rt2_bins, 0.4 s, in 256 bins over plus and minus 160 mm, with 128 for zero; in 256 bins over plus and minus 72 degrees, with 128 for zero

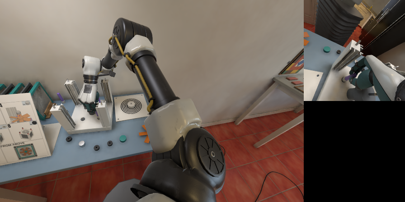R 485 -336 123, 0 0 -100, -40 92 0, 6, tips 15 34 124, 24 53 125, 6 57 125, -10 43 56, -22 42 51. Base. Head -64 42. Camera 77 -80 610, 26 -66 -70, -89 -44 9

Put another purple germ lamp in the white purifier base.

0 128 128 128 128 128 128 234 127 118 131 129 134 129 128 135 130 128 128 128 128 128 128 128 128 128 128 128
